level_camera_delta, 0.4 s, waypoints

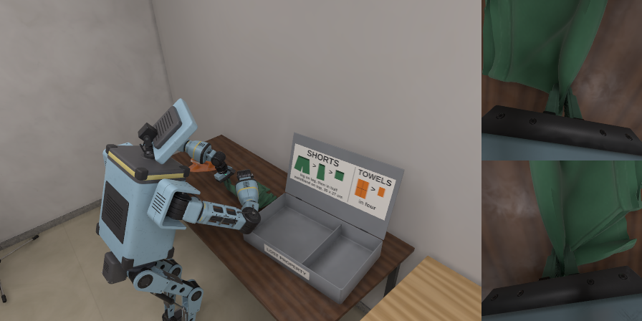R -68 1213 1486, 3 98 19, 76 -14 63, 10. L -185 1214 1643, 19 98 -1, -76 14 -63, 10. Base. Camera 1267, -5 53 85, 100 9 0

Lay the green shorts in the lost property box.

R527347524511502479496 L522346519519499486496 B500500500
